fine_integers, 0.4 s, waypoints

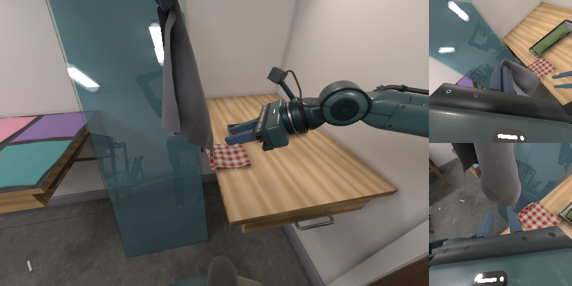R 440 -30 1027, 28 79 -54, 95 -31 4, 28. L 457 97 1276, 85 6 -52, -35 -69 -63, 3. Base. Head 2 38. Camera 116 3 1257, 79 3 -61, 4 -100 0
43988,-2999,102731,-18999,-14075,-10771,2804,45746,9668,127561,-22423,9153,-12175,251,0,0,0,360,6615

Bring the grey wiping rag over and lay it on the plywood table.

44724,3164,104109,-16616,-12261,-12471,2804,45757,9657,127604,-22413,9151,-12186,335,1,12,0,374,6615
